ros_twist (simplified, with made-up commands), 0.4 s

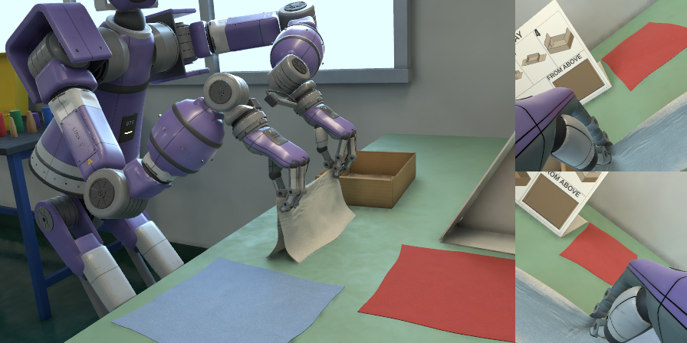R 561 -149 908, 0 0 -100, 100 0 0, 0, tips 14 39 125, 21 50 125, 2 48 125, -13 47 122. L 558 56 908, 0 0 -100, -100 -1 0, 0, tips 14 -40 125, 21 -50 126, 2 -49 124, -13 -47 122. Base. Camera 1026 -975 1228, -52 81 -27, 85 52 -8

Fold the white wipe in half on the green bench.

right_twist: {linear: {x: 0.037, y: 0.002, z: 0.064}, angular: {x: 0.00, y: 0.00, z: 0.00}}
right_gripper: {position: 0.000}
right_thumb: {thumb_x: 0.000, thumb_y: 0.000, thumb_z: 0.000}
right_index: {index_x: 0.000, index_y: 0.000, index_z: 0.000}
right_middle: {middle_x: 0.000, middle_y: 0.000, middle_z: 0.000}
right_ring: {ring_x: 0.000, ring_y: 0.000, ring_z: 0.000}
left_twist: {linear: {x: 0.036, y: 0.001, z: 0.063}, angular: {x: 0.00, y: 0.00, z: 0.00}}
left_gripper: {position: 0.000}
left_thumb: {thumb_x: 0.000, thumb_y: 0.000, thumb_z: 0.000}
left_index: {index_x: 0.000, index_y: 0.000, index_z: 0.000}
left_middle: {middle_x: 0.000, middle_y: 0.003, middle_z: 0.000}
left_ring: {ring_x: 0.000, ring_y: 0.000, ring_z: 0.000}
cmd_vel: {linear: {x: 0.000, y: 0.000}, angular: {z: 0.000}}
